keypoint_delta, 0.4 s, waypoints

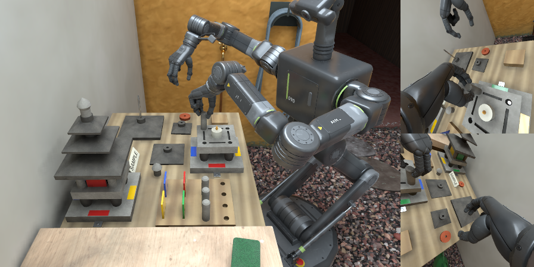R -74 504 1132, 1 100 0, -76 0 -65, 51, tips 15 13 124, 24 79 125, 6 80 125, -10 40 66, -22 39 59. L 15 544 927, -1 100 2, 72 2 -70, 22, tips 15 -27 124, 23 -65 125, 6 -64 125, -10 -43 56, -22 -42 51. Base. Camera 700, 0 56 83, 100 0 0

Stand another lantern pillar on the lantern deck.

R500500500t500500500i500500500m500500500r500500500l500500500 L497464456508500492493500507t500505500i500494500m501493500r500502508l501503505 B500500500
